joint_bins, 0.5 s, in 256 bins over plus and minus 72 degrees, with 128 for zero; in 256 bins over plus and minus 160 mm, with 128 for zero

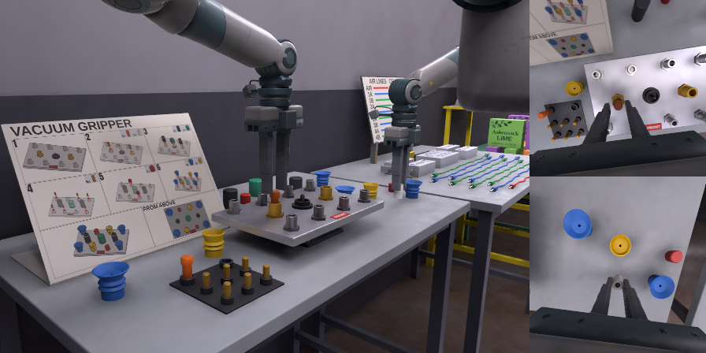R joints 84 65 -117 129 -114 67 -111, 414 -345 58, 0 0 -100, 1 -100 0, 24. L joints 91 33 -111 124 79 -73 92, 469 127 128, 0 0 -100, 0 -100 0, 35. Torso joints 825. Base. Camera -118 797 340, 66 -72 -21, -74 -68 0

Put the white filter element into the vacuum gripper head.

135 107 134 134 137 137 151 27 134 148 123 135 129 129 114 83 128 128 128 128
